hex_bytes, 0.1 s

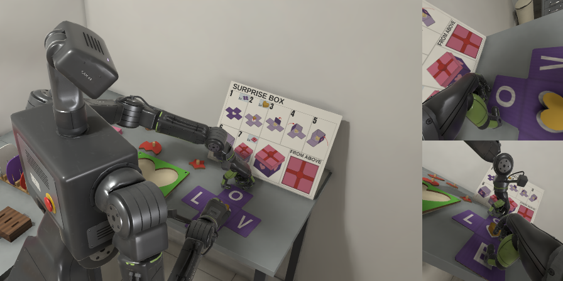R 50 1025 1015, 0 87 50, 45 -44 77, 14, tips 17 26 106, 17 67 108, 7 43 74, -10 40 66, -21 39 60. L 139 1039 1168, -13 99 -3, -98 -13 -15, 22, tips 17 -21 106, 16 -73 108, 6 -43 75, -10 -40 66, -21 -39 59. Base. Camera 1040, 3 58 81, 100 -5 0

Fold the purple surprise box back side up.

800800800800800800DBC8008008008008008008008008008008008008008008008028047EC800800800CB6800800800800800800800800800800800800800800800800800800
